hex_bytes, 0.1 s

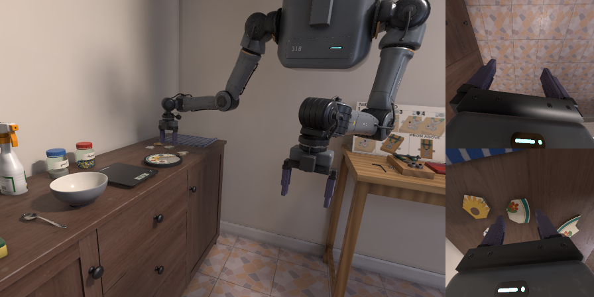R -284 335 1313, 0 100 0, 95 0 -31, 63. L 224 266 564, 0 100 0, 86 0 -51, 94. Base. Camera 1171, 1 26 96, 100 -5 0

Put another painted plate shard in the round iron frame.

80F7F57FB80080080053D800800800800800800000800800800
